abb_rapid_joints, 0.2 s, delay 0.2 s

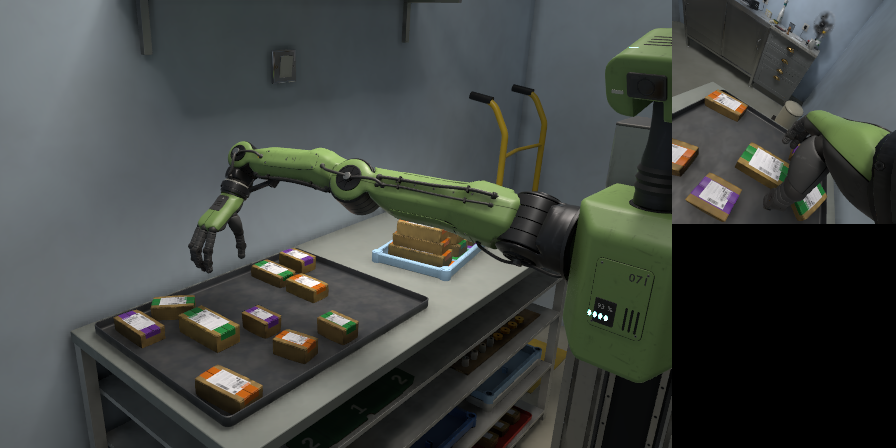R joints -53 100 11 86 99, 291 -744 931, -2 8 -100, 100 9 -1, 78, tips 15 0 125, 21 93 126, 4 93 125, -13 94 121. Torso joints 559. Base. Camera 951 245 1438, -67 -66 -34, -71 71 2
MoveAbsJ [-52.6,100.2,11.0,85.7,98.8], vmax, fine, tool0;
g_MoveTo 78.0;
Set_thumb [14.7,0.1,124.7];
Set_index [20.7,93.0,125.6];
Set_middle [3.6,93.2,125.2];
Set_ring [-12.8,93.5,121.3];
Set_torso [559.4];
Set_base [0.0,0.0,0.0];

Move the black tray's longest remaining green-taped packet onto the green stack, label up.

MoveAbsJ [-52.5,100.1,10.8,86.0,98.7], vmax, fine, tool0;
g_MoveTo 77.9;
Set_thumb [14.8,0.1,124.7];
Set_index [20.7,93.2,125.5];
Set_middle [3.7,93.2,125.2];
Set_ring [-12.8,93.6,121.2];
Set_base [43.5,0.1,0.2];
